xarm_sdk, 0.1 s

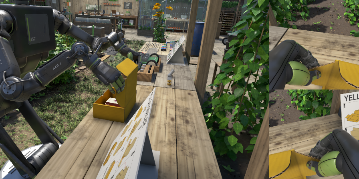R 604 -139 195, 31 49 -81, 86 -52 2, 0, tips 15 38 125, 21 52 125, 4 53 126, -12 55 122, -27 50 110. L 595 154 195, 34 -48 -81, -83 -56 -1, 0, tips 15 -40 125, 21 -53 125, 4 -55 126, -12 -58 122, -28 -51 109. Base. Camera 865 -929 514, -23 90 -37, 96 26 5
right.set_servo_cartesian([604.0, -139.0, 195.1, 178.9, -35.7, 59.4])
right.set_gripper_position(0)
right.move_thumb(15.2, 38.2, 124.7)
right.move_index(21.3, 51.6, 124.6)
right.move_middle(3.9, 52.8, 125.6)
right.move_ring(-12.5, 55.0, 121.8)
right.move_little(-27.2, 49.8, 109.6)
left.set_servo_cartesian([595.0, 153.6, 195.4, -179.4, -36.2, -56.0])
left.set_gripper_position(0)
left.move_thumb(14.7, -40.1, 124.9)
left.move_index(21.1, -53.2, 124.7)
left.move_middle(4.3, -55.0, 125.9)
left.move_ring(-12.3, -57.6, 122.0)
left.move_little(-27.8, -50.9, 109.2)
base.move(0.0, 0.0, 0.0)

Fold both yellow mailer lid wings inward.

right.set_servo_cartesian([595.2, -134.0, 193.1, 178.4, -36.2, 52.2])
right.move_thumb(16.3, 50.1, 120.3)
right.move_index(20.3, 48.5, 123.6)
right.move_middle(4.3, 47.0, 122.8)
right.move_ring(-12.8, 51.7, 120.8)
right.move_little(-27.6, 50.2, 109.6)
left.set_servo_cartesian([587.1, 147.7, 194.4, -178.6, -36.5, -49.0])
left.move_thumb(16.1, -53.4, 120.3)
left.move_index(20.6, -48.8, 123.7)
left.move_middle(4.6, -49.7, 123.4)
left.move_ring(-12.6, -54.3, 121.1)
left.move_little(-27.8, -50.8, 109.2)
base.move(0.2, 0.0, 0.0)
